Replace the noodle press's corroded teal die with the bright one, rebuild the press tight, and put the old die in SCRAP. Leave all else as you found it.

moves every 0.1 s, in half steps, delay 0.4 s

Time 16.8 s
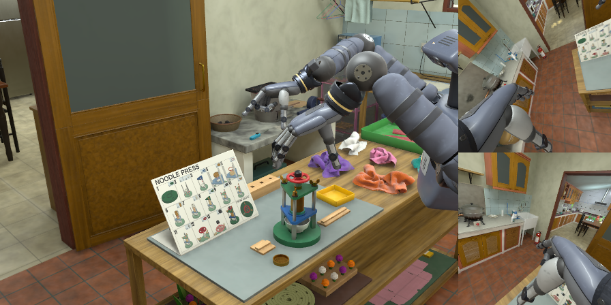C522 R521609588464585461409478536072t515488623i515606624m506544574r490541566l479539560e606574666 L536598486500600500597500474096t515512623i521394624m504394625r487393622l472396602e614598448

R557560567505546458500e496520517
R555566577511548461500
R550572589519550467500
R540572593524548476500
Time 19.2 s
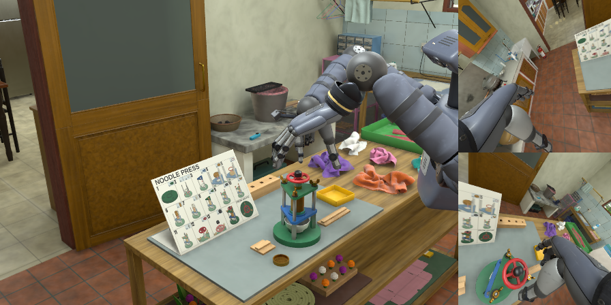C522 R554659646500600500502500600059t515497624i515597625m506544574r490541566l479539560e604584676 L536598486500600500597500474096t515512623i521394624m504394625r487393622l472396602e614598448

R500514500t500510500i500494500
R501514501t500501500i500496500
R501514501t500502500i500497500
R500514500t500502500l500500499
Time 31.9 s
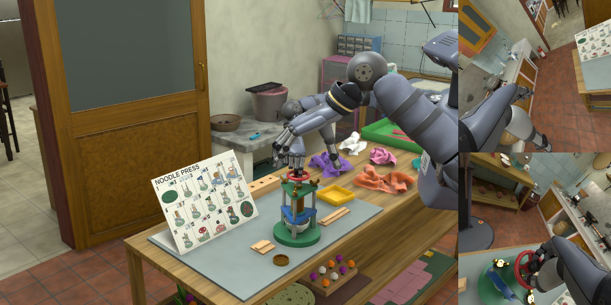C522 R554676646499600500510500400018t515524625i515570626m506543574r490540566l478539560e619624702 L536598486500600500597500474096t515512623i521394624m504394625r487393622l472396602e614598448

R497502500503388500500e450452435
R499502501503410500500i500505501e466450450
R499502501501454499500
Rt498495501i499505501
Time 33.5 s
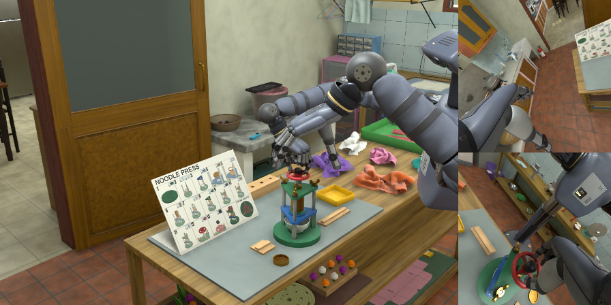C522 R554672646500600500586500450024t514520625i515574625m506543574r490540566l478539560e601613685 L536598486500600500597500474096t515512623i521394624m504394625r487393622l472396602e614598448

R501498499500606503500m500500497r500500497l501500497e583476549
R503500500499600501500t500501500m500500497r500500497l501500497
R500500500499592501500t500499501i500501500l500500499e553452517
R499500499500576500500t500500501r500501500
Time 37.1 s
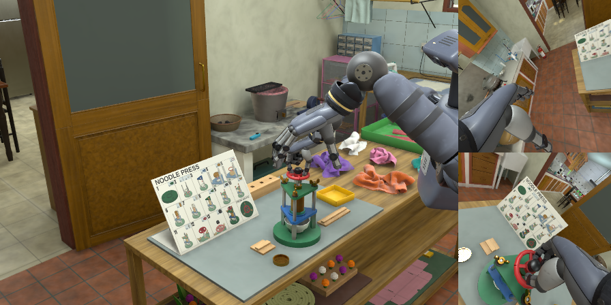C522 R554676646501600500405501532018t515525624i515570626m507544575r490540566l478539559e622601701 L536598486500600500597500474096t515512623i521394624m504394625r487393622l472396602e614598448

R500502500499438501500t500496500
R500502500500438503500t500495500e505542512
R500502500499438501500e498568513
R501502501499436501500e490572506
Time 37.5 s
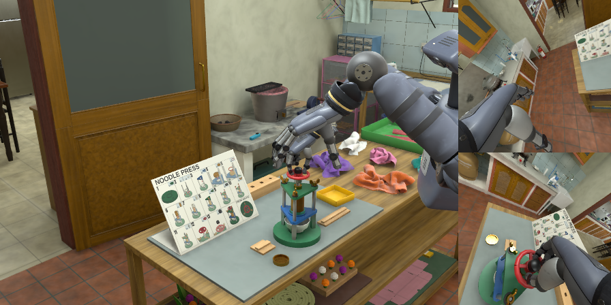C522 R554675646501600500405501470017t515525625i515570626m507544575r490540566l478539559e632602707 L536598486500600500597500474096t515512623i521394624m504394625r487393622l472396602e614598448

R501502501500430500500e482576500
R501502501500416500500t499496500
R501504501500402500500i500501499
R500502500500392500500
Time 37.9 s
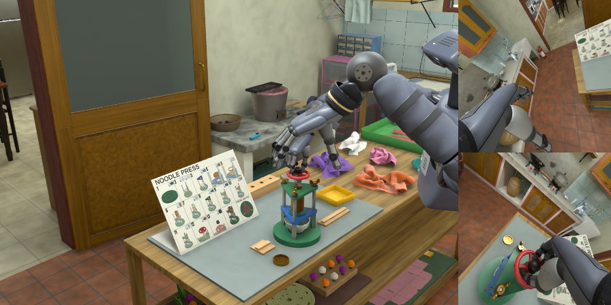C522 R553675646500600500428501431018t515524624i515570626m507544575r490540566l478539559e633609709 L536598486500600500597500474096t515512623i521394624m504394625r487393622l472396602e614598448

R500502500499388499500t499495501
R501502501497388500500t499498500e416506438
R501502501499388499500t500506499i501495499m500500498r500500499l501500499e419488433
R501502501500386500500t501513497i502489498m500500497r500500497l501500497
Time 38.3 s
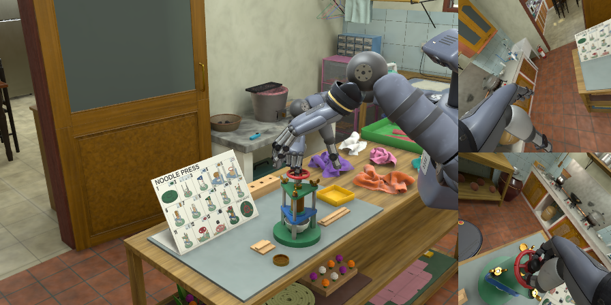C522 R554675646500600501482501402018t515524624i515570625m507544575r490540566l478539559e625621706 L536598486500600500597500474096t515512623i521394624m504394625r487393622l472396602e614598448

R500500500500386500500t501516496i502485496m500500497e440482433
R499498499500388500500t501514497i501487497m500500497r500500497l501500497e450450435
R501498499501400499500t501512498i501490498m500500497r500500497l501500498e461436441
R503498500501440499500t500509498i501491498m500500497l501500498
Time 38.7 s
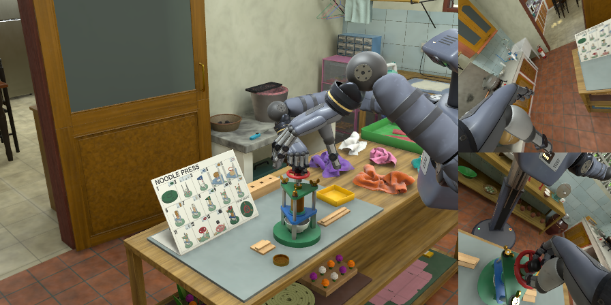C522 R554675646500600500561500421017t515525624i515569624m507544574r490540566l479539559e607622693 L536598486500600500597500474096t515512623i521394624m504394625r487393622l472396602e614598448

Rt500506498i501495499m500500497r500500497l500500498
Rt499504499i500497500m500500497l500500498
Rt499503499i500499500m500500497r500501498l500501498
R500500500t499502500i501500500l500501500
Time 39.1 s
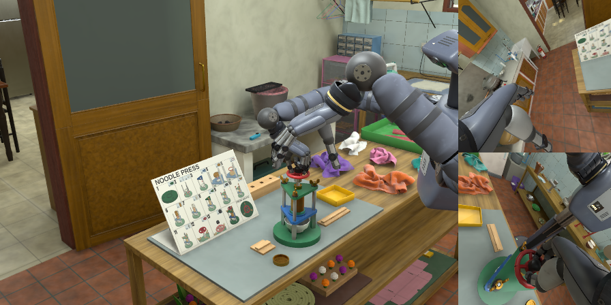C522 R554675646500600500600500491014t516527624i515567624m507544570r490540562l479539556e596614679 L536598487500600500597500474096t515512623i521394624m504394625r487393622l472396602e614598448

Rt499501500i500501500m500500501r500501500
R500494500500510500500t499500500m500500503r500500502l500500502e501494501
R501484501500528500500i500501500m500499504r500500503l500500503e508486509
R501478501500552500500t500501500
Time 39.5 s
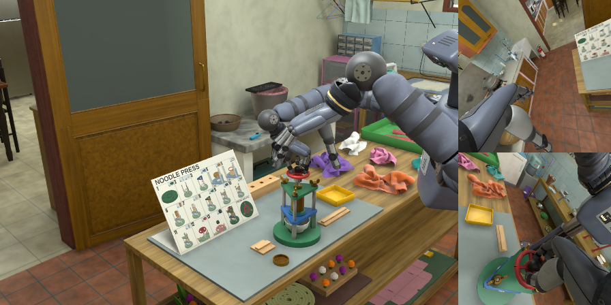C522 R554675646500600500600500500015t515526624i515567625m507544566r490540559l479540553e595613678 L536598487500600500597500474096t515512623i521394624m504394625r487393622l472396602e614598448

R500480500500574500500t501500500m499500503r500500502
R501488501499592501500t500498501i499501501m499500505r500500502l500500502e537500550
R501496501499602501500e552496561
R501498501500606500500t500498500m500500502r500500502l500500502
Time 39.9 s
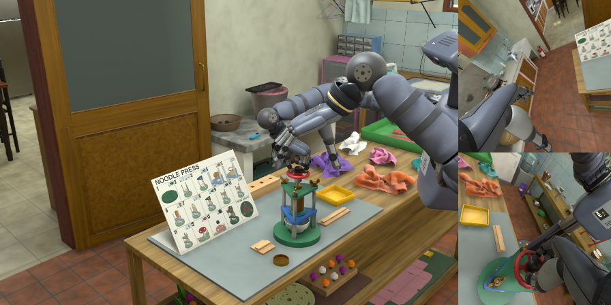C522 R554673646500600500599500490016t515525624i515569625m507544568r490541561l479540555e596612679 L536598486500600500597500474096t515512623i521394624m504394625r487393622l472396602e614598448

R501500501500608500500i500499500m500501501r499500502e573496567
R500500500499610501500
R501500499500608503500r500499501l500499501e584480556
R503500500500604503500
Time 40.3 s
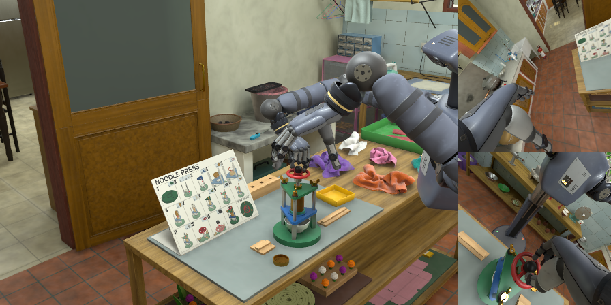C522 R554671646500600500572500430018t515524625i515571626m506543573r490541563l478540557e604611689 L536598486500600500597500474096t515512623i521394624m504394625r487393622l472396602e614598448

R500498500499596501500r500500501l501499501e566466529
R500498500499586501500
R501500499500574500500
R500500497500562500500e517446493
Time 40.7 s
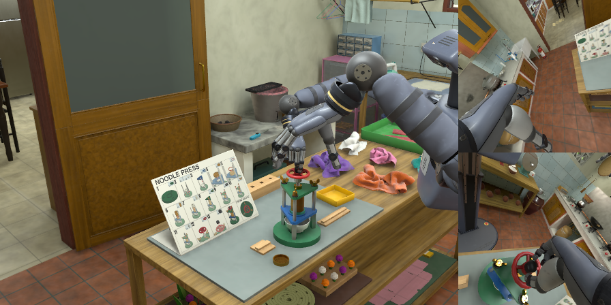C522 R554671646500600501497501400019t515523624i515571626m506544574r490541565l478540559e621609702 L536598487500600500597500474096t515512623i521394624m504394625r487393622l472396602e614598448

R499500499500558500500
R500500500500556500500
R501500499500554500500e500466484
R501500499500554500500e499500499
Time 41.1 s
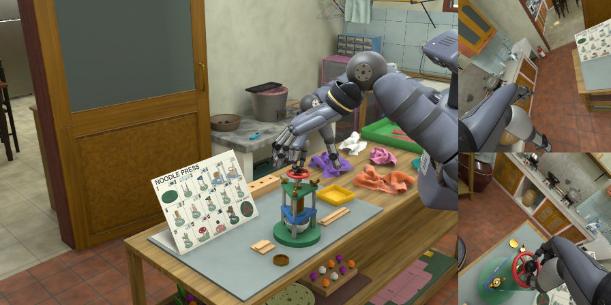C522 R554671646500600500436500423019t515523624i515570626m506544574r490540566l479539560e632601706 L536598486500600500597500474096t515512623i521394624m504394625r487393622l472396602e614598448

R500500500500554500500e494522508
R499500501500562500500e484538509
R497500503500582500500e467546502
R499498501500598500500
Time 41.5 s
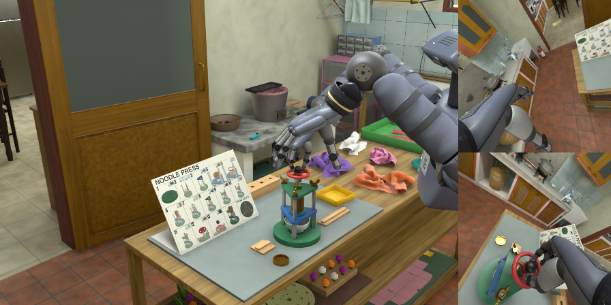C522 R554671646500600500410501456019t515523624i515570626m506544574r490540566l479539560e632589702 L536598486500600500597500474096t515512623i521394624m504394625r487393622l472396602e614598448

R499498499500606500500
R497500497501608501500
R499500499501610499500
R500502500501610499500e422488425
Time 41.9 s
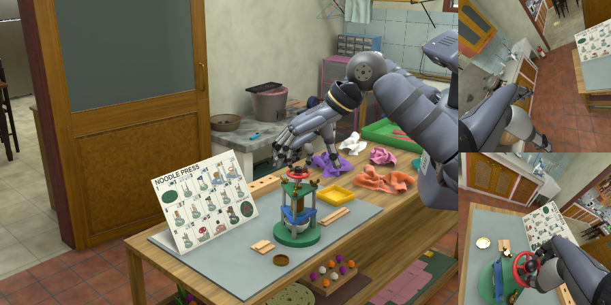C522 R554671646501600500400501505019t515523624i515570626m506544574r490540566l479539560e629597704 L536598487500600500597500474096t515512623i521394624m504394625r487393622l472396602e614598448

R501504499501608499500e431488422
R501508499501608499500
R501516499499610499500
R500520500499596499500
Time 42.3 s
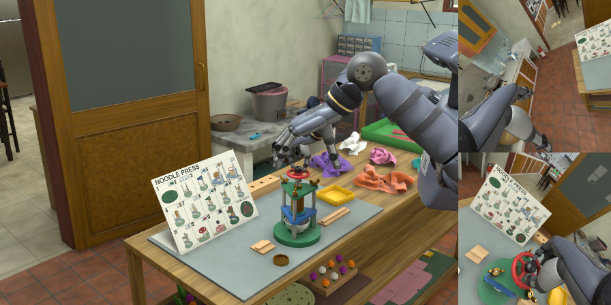C522 R554670646500600499435500576019t515523624i515570626m506544574r490540566l479539560e612597692 L536598486500600500597500474096t515512623i521394624m504394625r487393622l472396602e614598448

R499516501500554500500
R501510501500502500500
R503504500500444500500
R503502500500404500500
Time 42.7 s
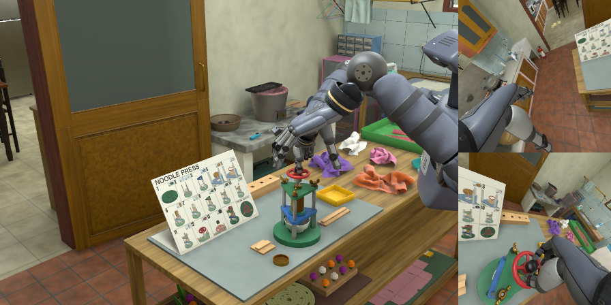C522 R554672646500600500513500599019t515523624i515570626m506544574r490540566l479539560e599599679 L536598486500600500597500474096t515512623i521394624m504394625r487393622l472396602e614598448

R500500500500392500500t499498501i500501500
R500498500500390500500e553478554
R500498500500388500500t498497501
R501500499500388500500e575496570
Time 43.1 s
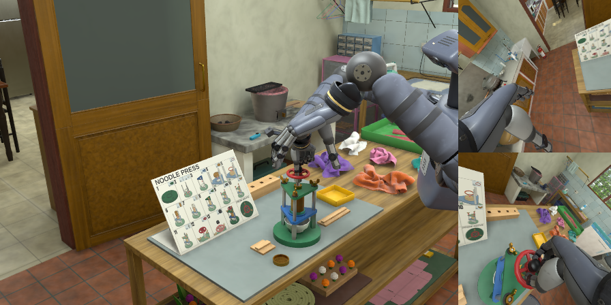C522 R554675646500600500518500598017t516525624i515569626m506544574r490540566l479539560e598601678 L536598486500600500597500474096t515512623i521394624m504394625r487393622l472396602e614598448

R503500500500390500500t498496500
R503500500499394501500i500501499e585510563
R501500501499400501500
R503500500500408500500t499495501
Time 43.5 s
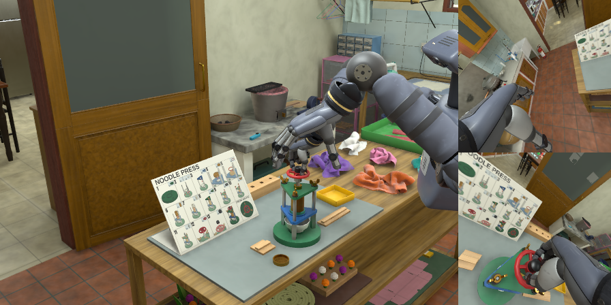C522 R553675646500600500439500579017t516525624i515569626m506544574r490540566l479539560e609598690 L536598486500600500597500474096t515512623i521394624m504394625r487393622l472396602e614598448

R501500501500420500500
R501500501497432500500t498494501i499501501e526498511
R501500501497440500500
R499500501497442500500t499493501e509520510
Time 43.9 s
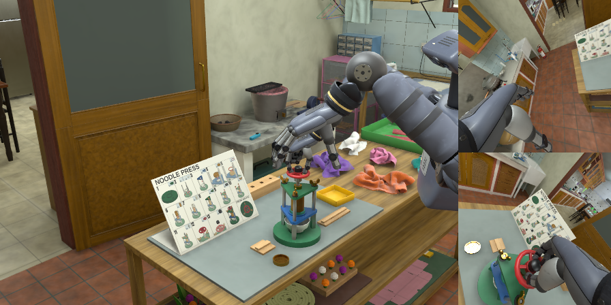C522 R554674646500600500400500510017t515525624i515570625m506544574r490540566l479539560e626599703 L536598487500600500597500474096t515512623i521394624m504394625r487393622l472396602e614598448

R499500501500440500500e503554516
R500500503500438500500t500493500e496574514
R500502503500436500500e491572508
R500502503500426500500i500502500e476572497
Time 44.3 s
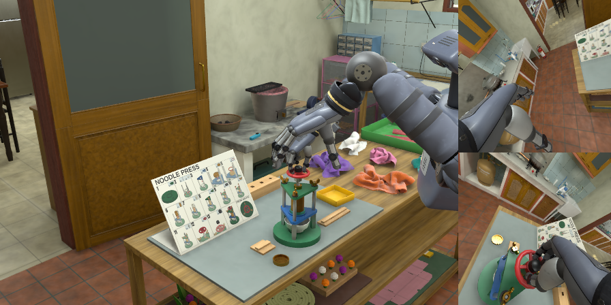C522 R554674646500600501410500456017t515525624i515570625m506544574r490540566l479539560e633600706 L536598486500600500597500474096t515512623i521394624m504394625r487393622l472396602e614598448

R501502501500410500500
R501502501500398500500t498493501i500502500
R500502503500390500500
R499502501501388499500t499493501i500503501
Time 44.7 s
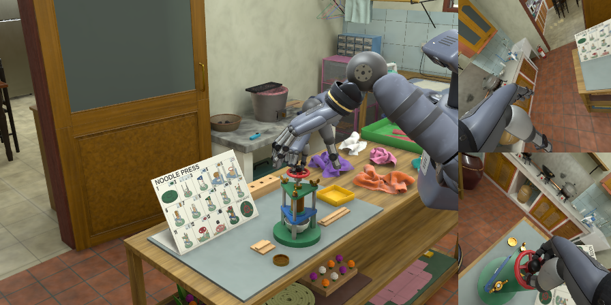C522 R554674646500600500439500420018t515524624i515569625m506544574r490540566l479539560e632613709 L536598486500600500597500474096t515512623i521394624m504394625r487393622l472396602e614598448

R499502501501388499500e413496435
R499502501501388499500
R499502501501388499500e432488429
R499502501503388500500e443470433
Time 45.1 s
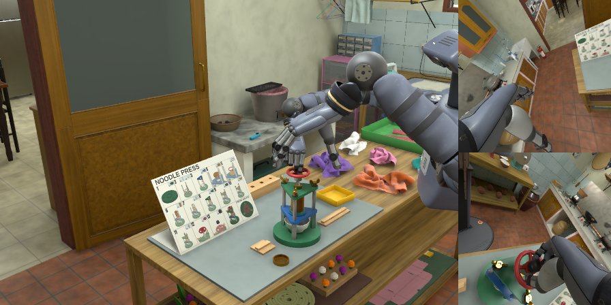C522 R554674646499600500509500400018t515524624i515569625m506544574r490540566l479539560e619622703 L536598486500600500597500474096t515512623i521394624m504394625r487393622l472396602e614598448

R499502501503388500500i499504500e453444435
R499502501504410499500i499505500e469440447
R499502501504454499500t498494501
hold
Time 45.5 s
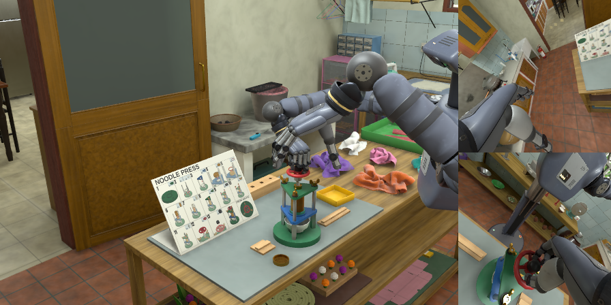C522 R554673646500600499581500441018t515523624i515569626m506544574r490540566l479539560e603621688 L536598486500600500597500474096t515512623i521394624m504394625r487393622l472396602e614598448

Rt497494501i499506501
hold
R499498501503508500500
R499490501503524500500i499507501
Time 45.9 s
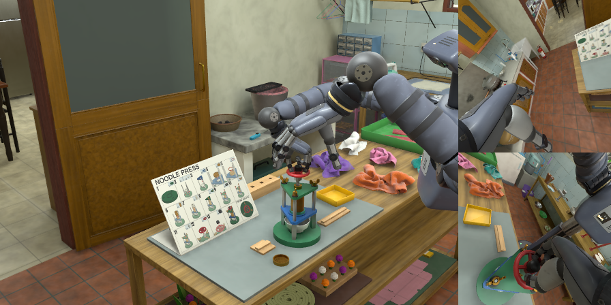C522 R554673646500600499600500499019t516523624i515569625m506544574r490540566l479539560e596612678 L536598486500600500597500474096t515512623i521394624m504394625r487393622l472396602e614598448

R499482501500546500500t498495500e512490516
R499482501500572500500e525490531
R500486503501590501500t500501500i500499500e535496546
R501494501500600500500t501504499i500496499e549500558
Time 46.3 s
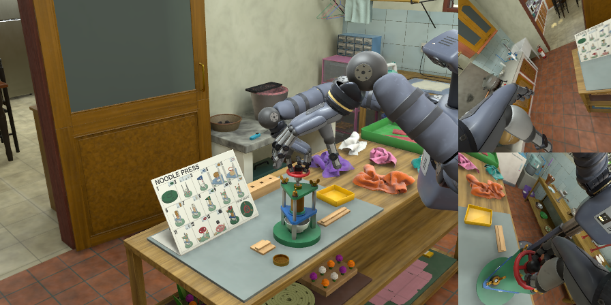C522 R554673646500600499600500497019t515523625i515569625m506544574r490540566l479539560e596612678 L536598486500600500597500474096t515512623i521394624m504394625r487393622l472396602e614598448

R501498501500606500500t502505499i501495499
R501498501500608500500e574494568
R501498501499608501500t501502500i500498500
R501500501499608501500e583484557
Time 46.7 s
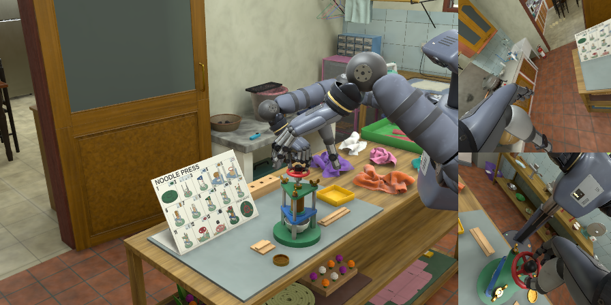C522 R554670646500600500586500449027t513518625i514575626m506544574r490540566l479539560e601610685 L536598486500600500597500474096t515512623i521394624m504394625r487393622l472396602e614598448

R500500500500606500500
R500498500501602501500e570462531
R501500499501592501500
R501500499500576503500
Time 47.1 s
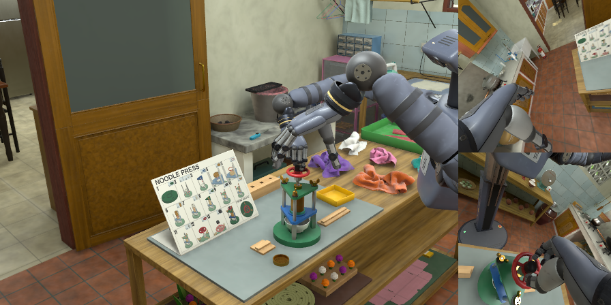C522 R554669646500600500522500402020t515523624i515571625m506544574r490540566l479539560e616610699 L536598487500600500597500474096t515512623i521394624m504394625r487393622l472396602e614598448

R499500499499564501500e520446493
R499498499500558500500
R500498500500556500500
R501500499500554500500e500456479
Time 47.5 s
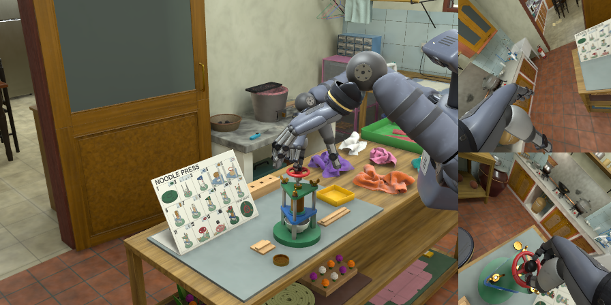C522 R554669647501600501448501415019t515524624i515570625m506544574r490540566l479539560e630602706 L536598487500600500597500474096t515512623i521394624m504394625r487393622l472396602e614598448

R501500499500552500500e498490494
R501500501500552500500e494516505
R500500503500558500500e488528508
R499502501500574500500e470548505
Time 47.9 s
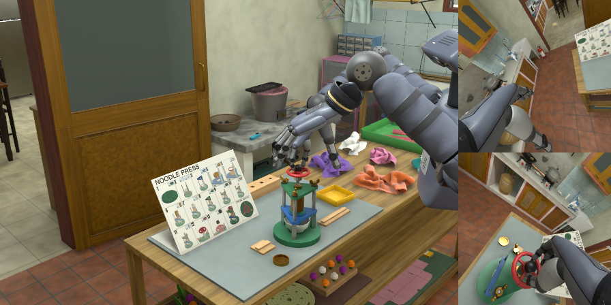C522 R554669646500600500415500447019t515524624i515570625m506544574r490540566l479539560e633589702 L536598486500600500597500474096t515512623i521394624m504394625r487393622l472396602e614598448

R497500500500592500500
R497498500500602500500
R497498497500606500500
R500500497500610500500
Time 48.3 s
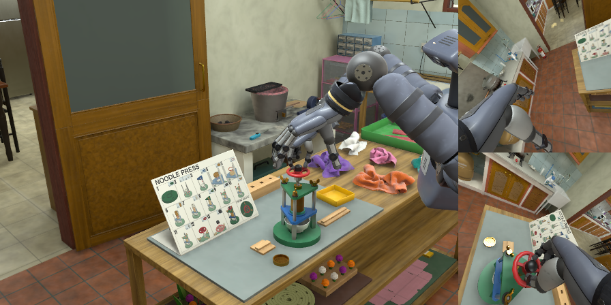C522 R554669646500600500401500485019t515524624i515570625m506544574r490540566l479539560e632590703 L536598486500600500597500474096t515512623i521394624m504394625r487393622l472396602e614598448

R501502499501610499500e421494426
R500504500501610499500e429492424
R500508500500610497500e439500428
R500514500499610499500e448516442
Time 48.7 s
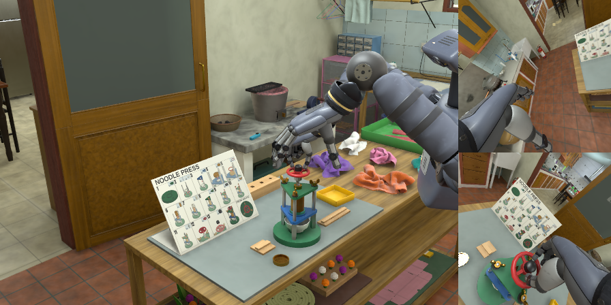C522 R554669646500600499417500556019t515524624i515570625m506544574r490540566l479539560e618593696 L536598486500600500597500474096t515512623i521394624m504394625r487393622l472396602e614598448

R501520499500604500500e457538461
R501518499501566499500e473538481
R501512501501518499500
R500504503500462500500
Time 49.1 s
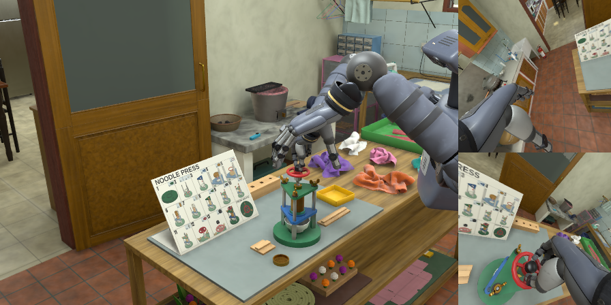C522 R554670646500600500486500599019t515524624i515570625m506544574r490540566l479539560e603593680 L536598486500600500597500474096t515512623i521394624m504394625r487393622l472396602e614598448

R501502501499414501500t500498500
R500500500499392501500i500501500e541474544
R500498500500388500500
R503498500500388500500t499497501i500501500
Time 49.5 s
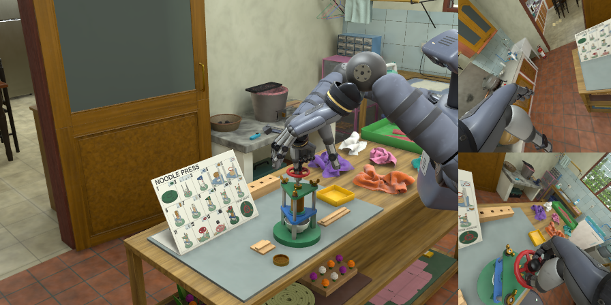C522 R554673646500600501535499594017t515525624i515570625m506544574r490540566l479539560e597599675 L536598486500600500597500474096t515512623i521394624m504394625r487393622l472396602e614598448

R503498500500390500500t499497501e572496569
R503500500500390500500t499496501
R503500500500390500500i499502500e584510567
R503500500500396500500t498496500
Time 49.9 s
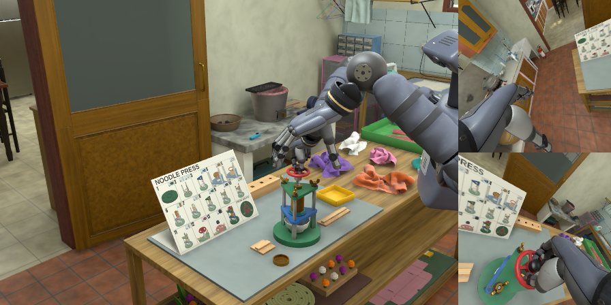C522 R553673646500600500463500593017t516525624i515569625m506544574r490540566l479539560e605595684 L536598486500600500597500474096t515512623i521394624m504394625r487393622l472396602e614598448

R503500500499404501500t497495500
R501500501499416501500e551506527
R501500501500428500500t498494501
R501500501499438499500t498493501
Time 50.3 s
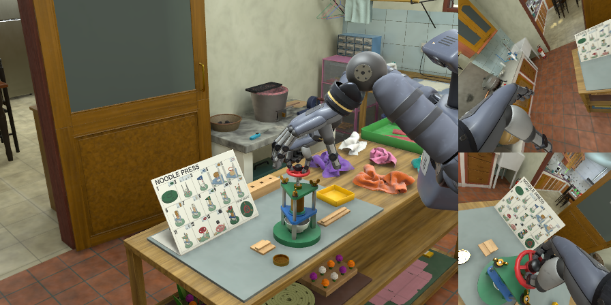C522 R554673646501600500406500535017t516525624i515570625m506544574r490540566l479539560e621595699 L536598486500600500597500474096t515512623i521394624m504394625r487393622l472396602e614598448

R500500503497440500500e513528515
R500498503499440501500t499492501i500502501e507560520
R500498503499438501500e499574517
R500500503499436501500e492568509
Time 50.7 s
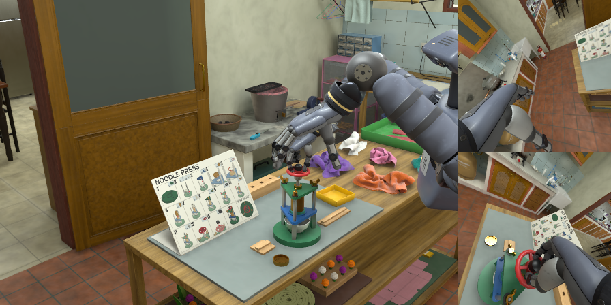C522 R554673646500600501404501471016t515526624i515570625m506544574r490540566l479539560e632597705 L536598486500600500597500474096t515512623i521394624m504394625r487393622l472396602e614598448

R500502503500434500500
R500502503500422500500t499492501
R500502503499410499500
R500502503499402499500i500504500e430520463
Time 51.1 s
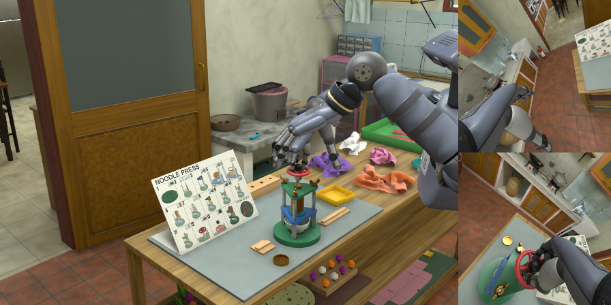C522 R554673646500600501428500431017t515525624i515569626m506544574r490540566l479539560e633607708 L536598486500600500597500474096t515512623i521394624m504394625r487393622l472396602e614598448

R499502501500394500500
R499502501500390500500t499492501i499504500
R499502501501388499500e419504433
R499502501503388500500t499491501
